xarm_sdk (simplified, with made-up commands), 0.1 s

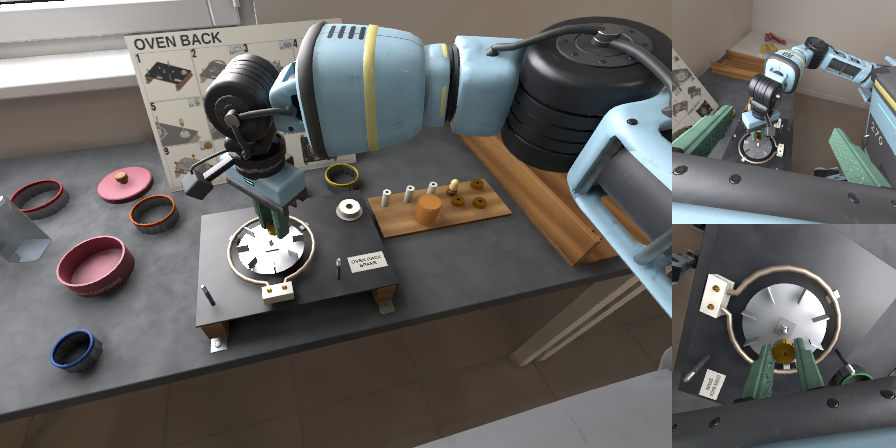R 543 -8 905, 0 0 -100, 78 63 0, 24. L 498 208 1220, 0 -95 -33, -100 0 0, 110. Base. Head -14 49. Camera 198 -19 1285, 64 -16 -75, -25 -97 0
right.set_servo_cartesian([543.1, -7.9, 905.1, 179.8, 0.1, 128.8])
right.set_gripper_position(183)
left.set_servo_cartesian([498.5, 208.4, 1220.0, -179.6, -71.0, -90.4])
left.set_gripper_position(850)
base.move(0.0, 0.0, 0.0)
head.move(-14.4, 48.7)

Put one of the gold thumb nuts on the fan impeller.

right.set_servo_cartesian([538.4, 2.1, 896.8, 180.0, -0.3, 128.9])
right.set_gripper_position(0)
base.move(0.1, 0.1, 0.0)
